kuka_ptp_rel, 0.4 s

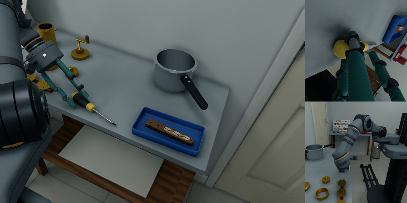R joints -17 -30 64 74 -57 97 -26, 509 172 35, -2 -71 -70, 86 -37 35, 54. Torso joints 718. Base. Camera 66 -242 592, 68 23 -69, 41 -91 10

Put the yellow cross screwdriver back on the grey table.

PTP_REL {A1 -1.04, A2 0.07, A3 -8.00, A4 2.19, A5 -1.75, A6 4.75, A7 -4.21}
GRIP(90.0)
